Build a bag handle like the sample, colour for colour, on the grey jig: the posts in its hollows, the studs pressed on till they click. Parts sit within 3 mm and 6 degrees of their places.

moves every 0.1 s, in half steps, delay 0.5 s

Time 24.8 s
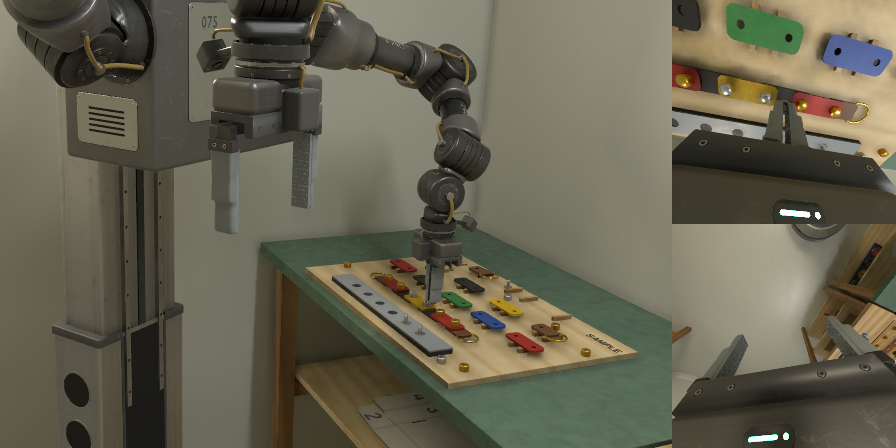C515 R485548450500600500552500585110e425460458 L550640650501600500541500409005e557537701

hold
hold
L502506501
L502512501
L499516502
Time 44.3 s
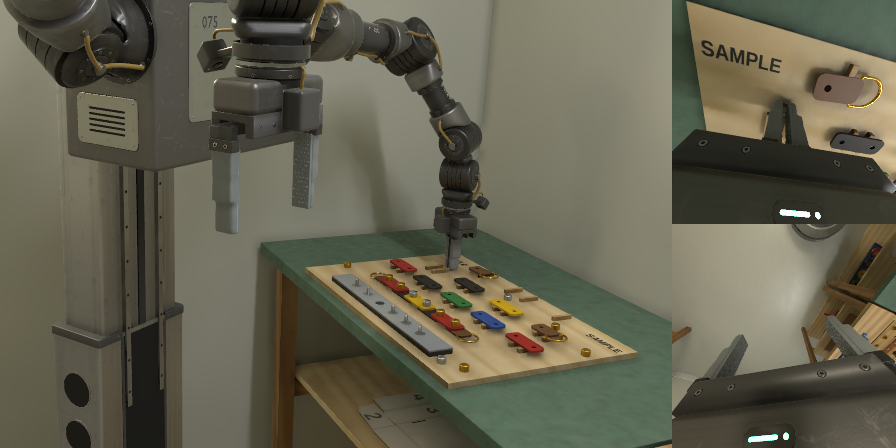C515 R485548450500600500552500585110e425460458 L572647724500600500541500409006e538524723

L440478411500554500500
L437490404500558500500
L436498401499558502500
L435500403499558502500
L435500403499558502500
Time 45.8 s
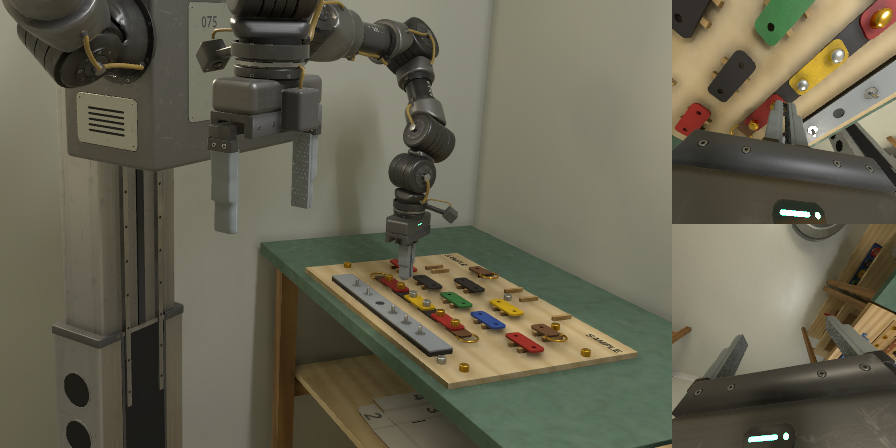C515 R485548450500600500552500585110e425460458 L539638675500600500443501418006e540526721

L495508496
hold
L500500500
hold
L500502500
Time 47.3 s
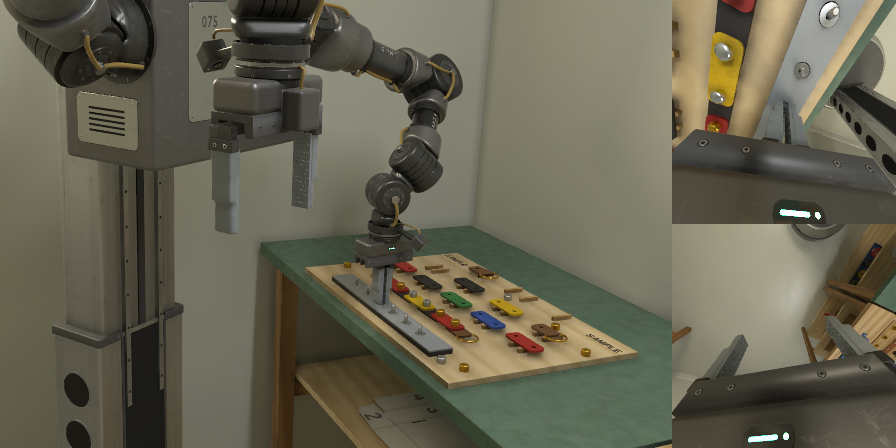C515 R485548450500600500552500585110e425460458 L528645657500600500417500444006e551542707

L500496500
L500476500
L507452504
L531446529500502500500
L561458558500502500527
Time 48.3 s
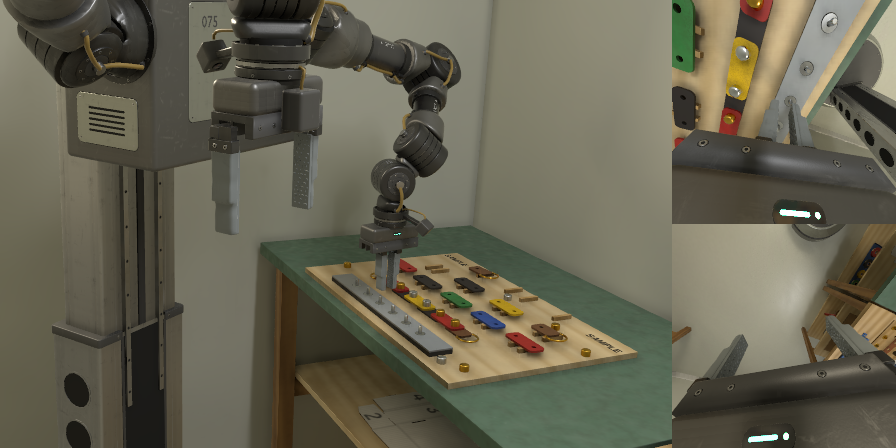C515 R485548450500600500552500585110e425460458 L531637660500600500417500445016e550536710

L590500587500504500500
L590500587501504498500
L588500587501504498500
L588500587501504498500
L589502585500504500500
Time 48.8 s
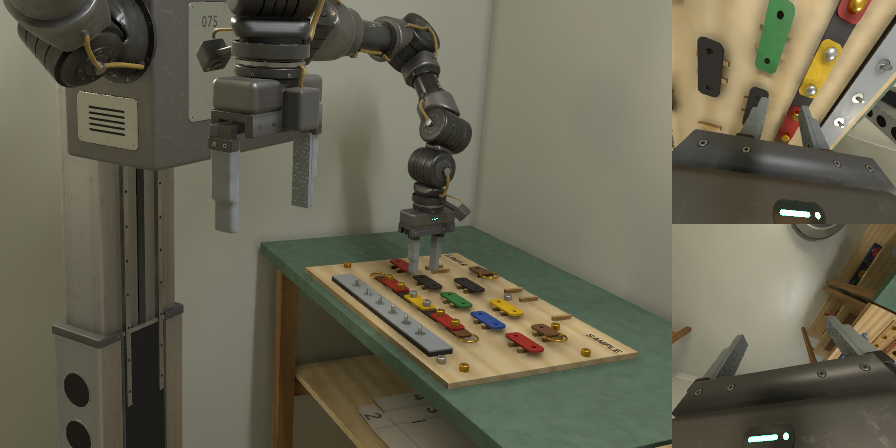C515 R485548450500600500552500585110e425460458 L552635681500600500415499447043e539522722

L586510580
L576518571500502500500
L551528549502502499500
L526532528502502499500e527520476
L508524510e514510485
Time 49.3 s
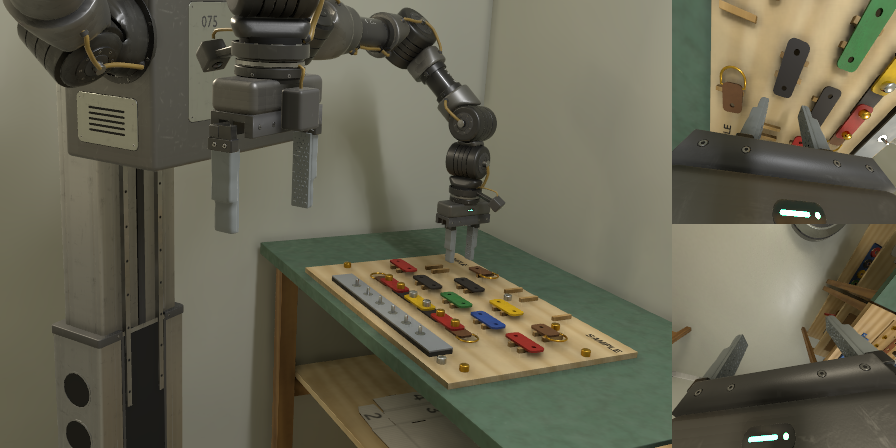C515 R485548450500600500552500585110e425460458 L574635702500600500413500450043e537520724

hold
hold
hold
L500500500
L500508500
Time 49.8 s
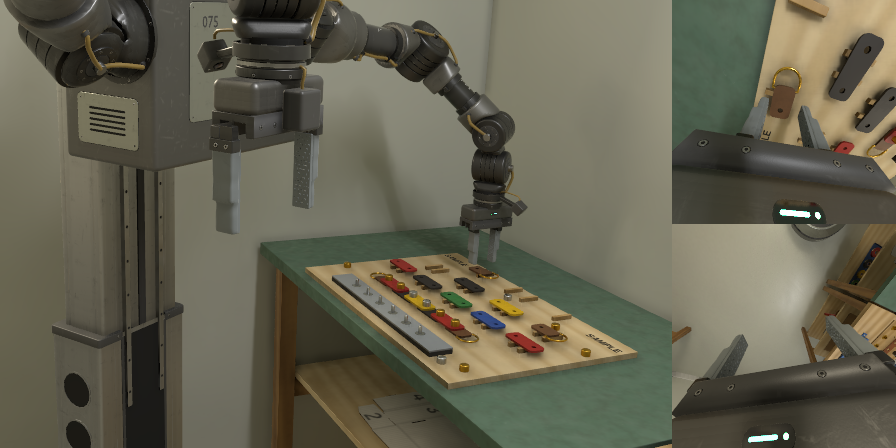C515 R485548450500600500552500585110e425460458 L587641715499600500412499452043e544526719

L500522500
L498528499500498500500
L498524499
L500514500500500500460
L500506500500500500460
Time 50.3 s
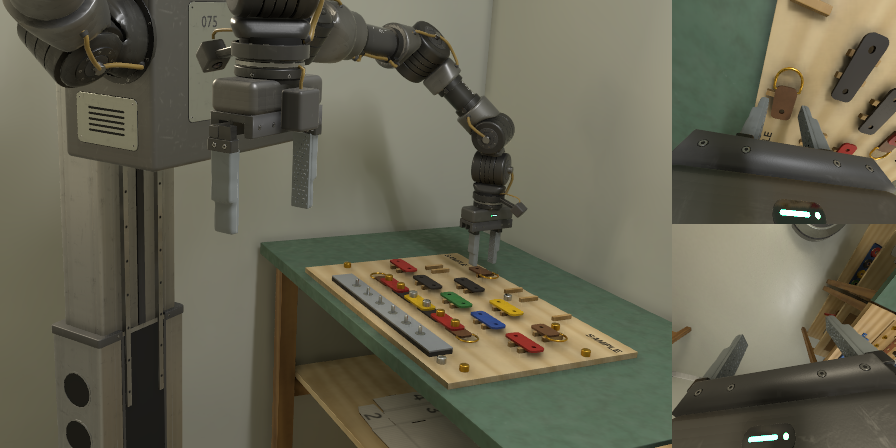C515 R485548450500600500552500585110e425460458 L587641715500600500412500452043e544526718

L500502500500500500463
hold
L496490499500498500500
L492470498500492500500
L477458492500472500500
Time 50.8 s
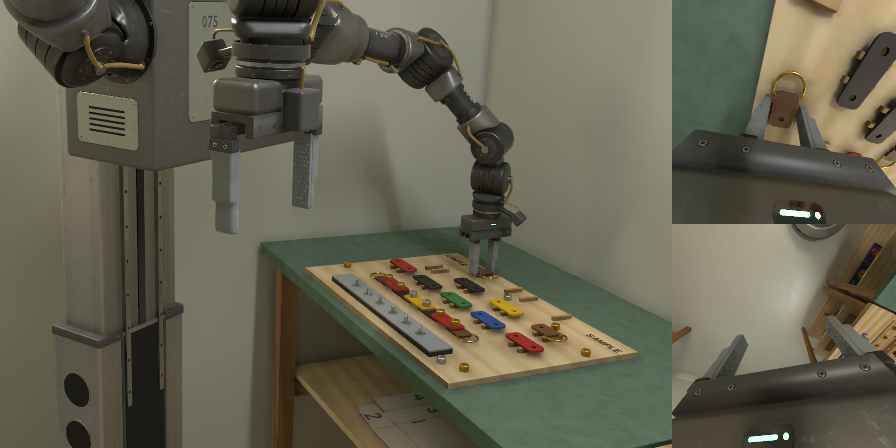C515 R485548450500600500552500585110e425460458 L588646715500600500413500451032e546529716

L451462480500442500500
L431476473500418500500
L421488470500408500500
L422496468498406499500
L422498468498404499500
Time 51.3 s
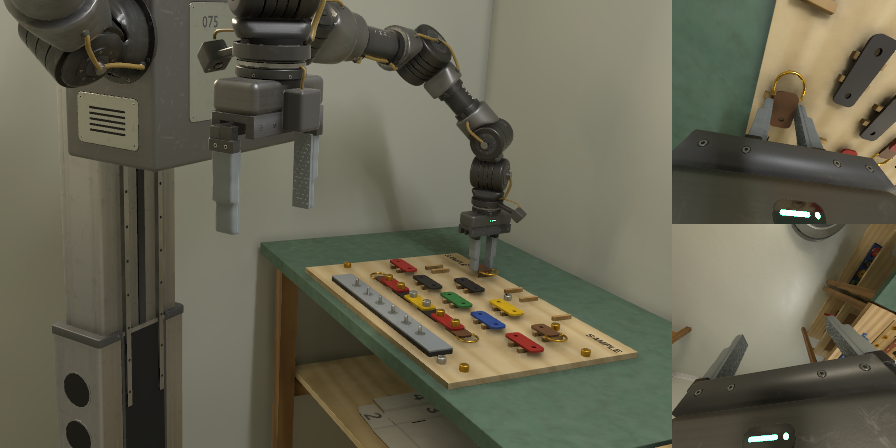C515 R485548450500600500552500585110e425460458 L587643715500600500415500448031e545528717

L422500468499404502500
L422500468499404502500
L422500468500404500500
L422500468500406500500
L422498468500406500500
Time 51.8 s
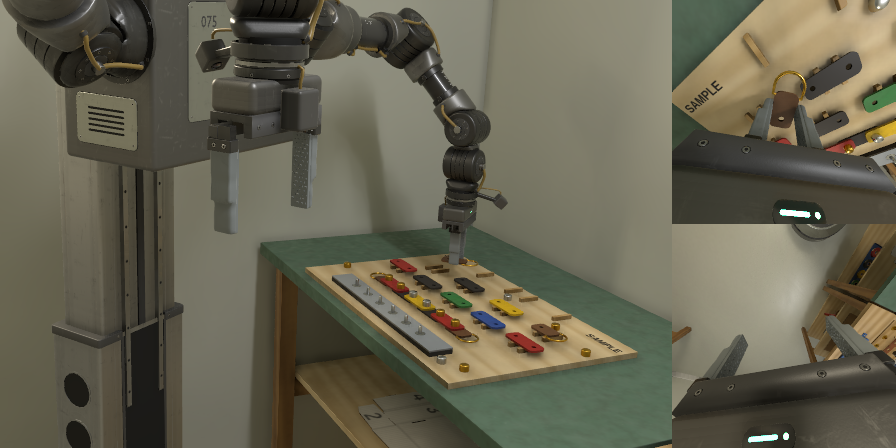C515 R485548450500600500552500585110e425460458 L570638708501600500468500405031e537520725

L423500470498406501500
L424500469498404499500
L421500470500406500500
L422500468500406500500
L422500468499406502500
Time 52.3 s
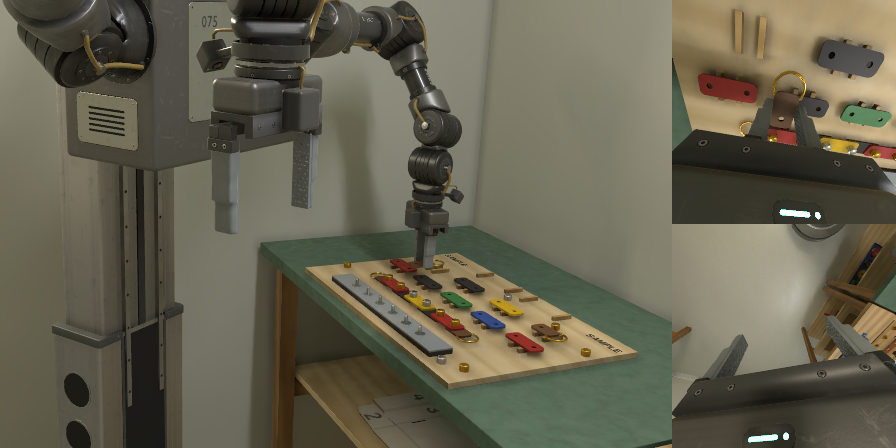C515 R485548450500600500552500585110e425460458 L551638700500600501546500411031e532516728

L422500468499406502500
L422502468499406502500
L433506473500416500500
L450510480500436500500
L468510487500460500500
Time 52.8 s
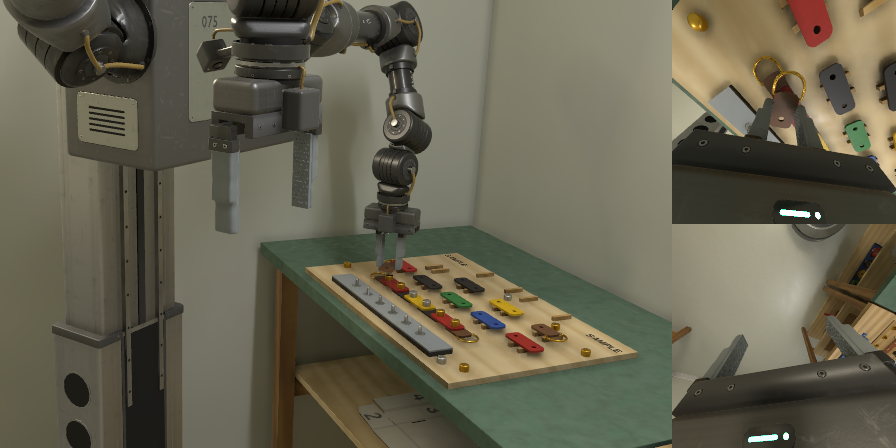C515 R485548450500600500552500585110e425460458 L532638693500600500595500470031e531516729

L483504493498480499500
hold
L500500500500500500500
hold
hold
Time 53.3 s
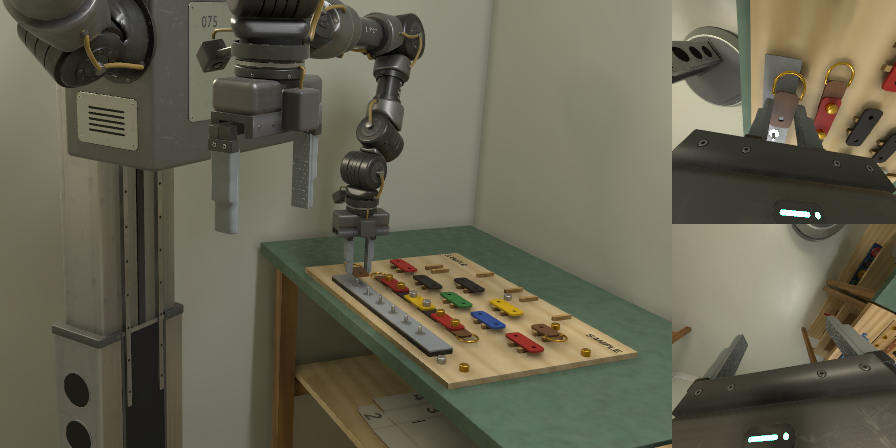C515 R485548450500600500552500585110e425460458 L516640686500600500593500536031e533521727

L501506502
L502512501
L500520500
L498522499
L500522500
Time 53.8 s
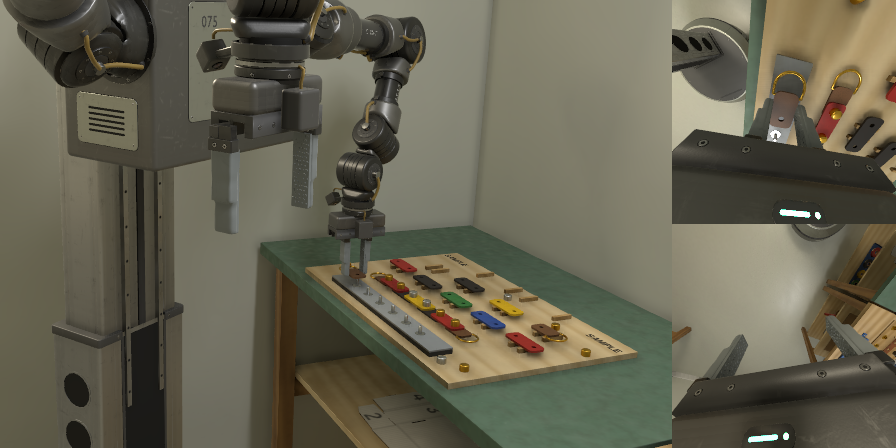C515 R485548450500600500552500585110e425460458 L515640686500600500591500541031e533522727

L500516500
L500508500
hold
hold
L500502500500500500510
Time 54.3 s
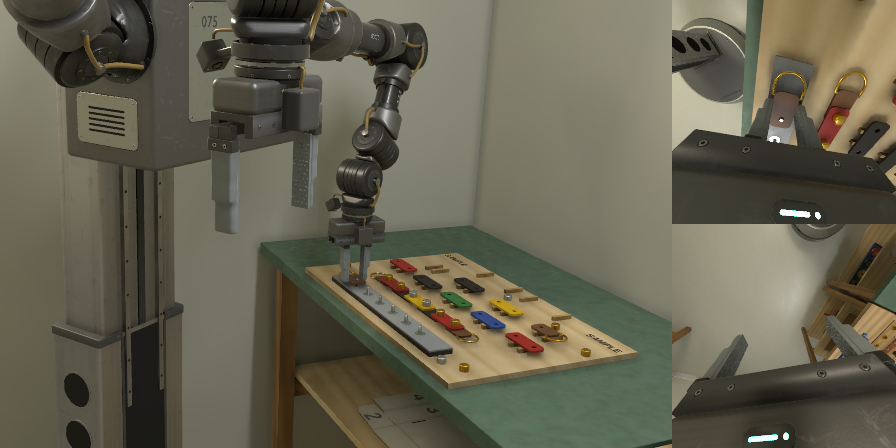C515 R485548450500600500552500585110e425460458 L515644686500600500591500541031e534525726

L500502500500500500508
hold
hold
L500488500
L500466500
L518444503
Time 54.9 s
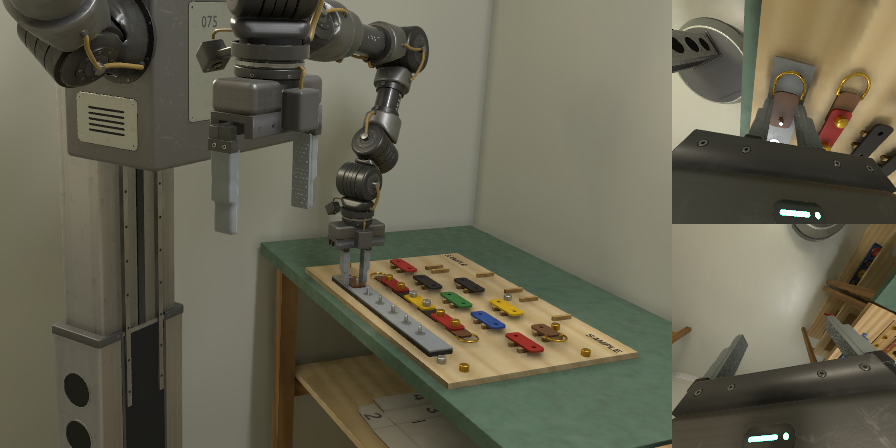C515 R485548450500600500552500585110e425460458 L515645686500600500591500541031e535526725

L545436508
L577448515500500500504
L600470519
L614490521
L620500523
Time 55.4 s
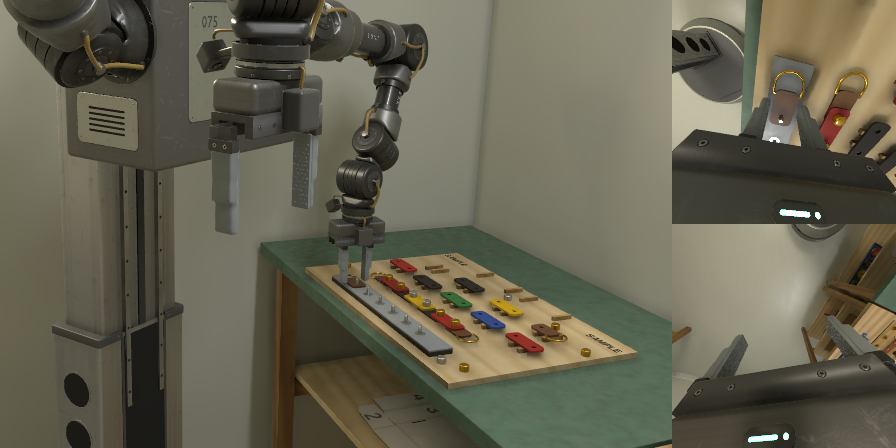C515 R485548450500600500552500585110e425460458 L515643686500600500591500541039e534524726

L614512521
L603524518
L575534513
L540540505
L512534503
